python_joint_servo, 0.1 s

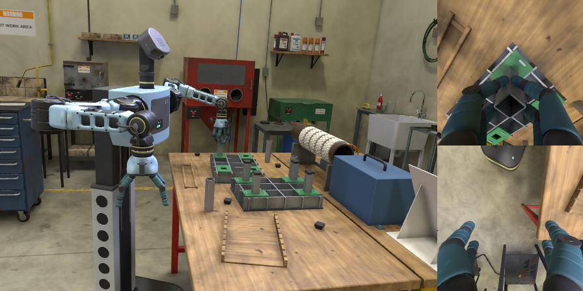R joints 79 118 -77 120 96 -91 -22, 273 -507 214, 0 0 -100, 91 41 0, 112, tips 19 -64 131, 19 64 131, -19 64 131, -19 -64 131. L joints 73 119 -86 115 -86 76 58, 265 533 145, 2 -2 -100, 47 88 -1, 1, tips 20 8 129, 19 -9 130, -19 -9 130, -19 9 130. Torso joints 773. Base. Camera 669 -1337 619, -21 94 -25, 97 23 6
right.servo_j([1.384, 2.063, -1.341, 2.088, 1.680, -1.583, -0.384])
right.gripper.move(0.112)
right.move_thumb(0.019, -0.064, 0.131)
right.move_index(0.019, 0.064, 0.131)
right.move_middle(-0.019, 0.064, 0.131)
right.move_ring(-0.019, -0.064, 0.131)
left.servo_j([1.266, 2.079, -1.496, 2.010, -1.493, 1.319, 1.009])
left.gripper.move(0.001)
left.move_thumb(0.020, 0.008, 0.129)
left.move_index(0.019, -0.009, 0.130)
left.move_middle(-0.019, -0.009, 0.130)
left.move_ring(-0.019, 0.009, 0.130)
torso.move(0.773)
base.move(0.000, 0.000, 0.000)

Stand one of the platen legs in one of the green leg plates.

right.servo_j([1.384, 2.063, -1.342, 2.088, 1.680, -1.583, -0.385])
right.move_thumb(0.019, -0.065, 0.131)
right.move_index(0.019, 0.065, 0.131)
left.servo_j([1.263, 2.059, -1.560, 2.001, -1.524, 1.258, 1.016])
left.gripper.move(0.000)
left.move_thumb(0.018, -0.012, 0.118)
left.move_index(0.021, 0.026, 0.103)
left.move_middle(-0.017, 0.028, 0.101)
left.move_ring(-0.017, -0.029, 0.100)
